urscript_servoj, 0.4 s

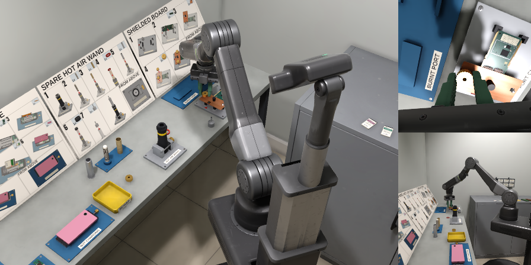R joints -2 59 62 0 60 33, 690 -38 46, 0 0 -100, -51 -86 0, 25. Torso joints 428. Base. Camera -860 496 1385, 69 -23 -69, -31 -95 1
servoj([-0.0429, 1.0217, 1.0772, 0.0019, 1.0440, 0.5744])
rq_move(197)
set_torso([0.428])
set_base([0.000, 0.000, 0.0000])

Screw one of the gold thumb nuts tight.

servoj([-0.0425, 1.0224, 1.0785, 0.0044, 1.0402, 1.5547])
rq_move(216)
